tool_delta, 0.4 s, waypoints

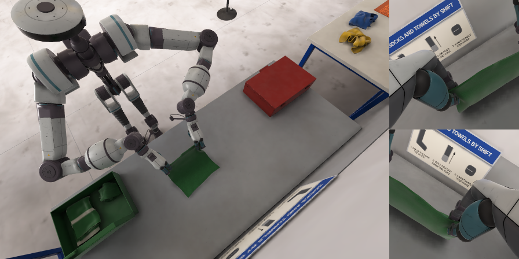R -227 1035 247, 28 94 -20, 65 -34 -68, 0, tips 21 45 154, 31 65 156, 7 64 155. L -52 1033 373, 11 94 -33, -45 35 82, 0, tips 19 -48 154, 30 -62 155, 6 -61 154. Base. Camera 1988, -6 90 42, 100 7 0

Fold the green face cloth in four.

R503467506500500500500t504534485i497476489m500490494 L503532506500500500500t506466486i499523490m501509496 B500500500
